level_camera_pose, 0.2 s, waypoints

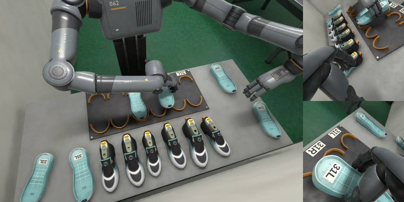R 80 702 476, -16 99 2, 94 15 31, 56, tips 17 5 124, 26 78 125, 6 77 124, -16 80 121. L 476 561 378, 13 99 4, 92 -14 36, 83, tips 17 3 123, 28 -97 125, 6 -96 124, -17 -97 121. Base. Camera 796, 1 87 49, 100 -1 0
R520675369484599502594515531056t500500500i500500500m500500500r500500500 L619640344513599504592486536083t500500500i500500500m500500500r500500500 B500500500

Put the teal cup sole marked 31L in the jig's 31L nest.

R533677372485599501594514530041t503543491i498473493m500487496r500494499
